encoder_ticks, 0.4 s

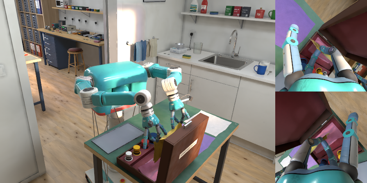R joints 96 40 -67 59 -99 77 28, 683 -181 211, 43 9 -90, -88 -19 -44, 0, tips 0 -3 123, 84 0 118, 0 10 122, -75 0 122. L joints 104 19 -71 53 -107 88 67, 635 34 213, 44 9 -90, 88 18 45, 0, tips 0 3 122, 75 0 122, 0 -11 122, -75 0 122. Torso joints 361. Base. Camera 1324 -772 847, -73 54 -41, 59 81 2
3137,2505,1280,2718,927,2928,2361,0,0,-3,123,84,0,118,0,10,122,-75,0,122,3234,2269,1243,2654,831,3048,2806,0,0,3,122,75,0,122,0,-11,122,-75,0,122,361,0,0,2048

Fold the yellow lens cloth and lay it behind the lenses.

3103,2479,1281,2620,913,2846,2270,0,0,5,118,85,0,118,0,1,117,-76,0,122,3237,2139,1217,2426,797,2959,2735,0,0,-4,118,75,0,122,0,-2,117,-76,0,121,361,0,0,2048
